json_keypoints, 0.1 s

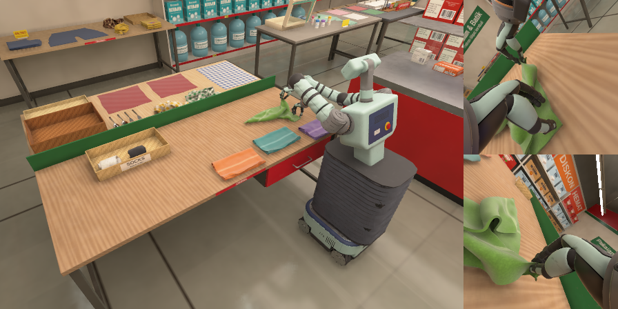R 731 -18 815, 25 24 -94, 47 82 34, 0, tips 15 32 105, 19 44 106, 6 44 106. L 553 2 774, 0 0 -100, -100 -1 0, 37, tips 13 -14 105, 17 -64 106, 4 -65 106. Base. Camera -550 1367 1814, 62 -45 -64, -58 -81 0
{"right": {"points": [700.6, -46.6, 927.6, 726.5, -25.8, 811.9, 735.8, -9.4, 818.6], "thumb": [15.1, 31.7, 105.2], "index": [18.8, 44.2, 106.1], "middle": [6.4, 44.2, 105.7]}, "left": {"points": [553.2, 1.9, 894.3, 524.3, 1.9, 774.4, 581.6, 2.2, 774.3], "thumb": [12.5, -14.4, 104.7], "index": [17.5, -63.8, 105.8], "middle": [3.9, -64.8, 105.9]}, "base": [0.0, 0.0, 0.000]}

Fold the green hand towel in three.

{"right": {"points": [703.8, -47.6, 928.6, 729.4, -26.4, 812.9, 738.8, -10.1, 819.6], "thumb": [17.0, 64.8, 87.2], "index": [15.0, 21.0, 93.8], "middle": [4.7, 32.7, 99.3]}, "left": {"points": [553.3, 5.3, 891.4, 525.2, 5.3, 771.3, 582.4, 5.5, 771.5], "thumb": [12.4, -14.7, 104.7], "index": [17.5, -63.6, 105.8], "middle": [3.4, -65.2, 105.8]}, "base": [0.0, 0.1, 0.000]}
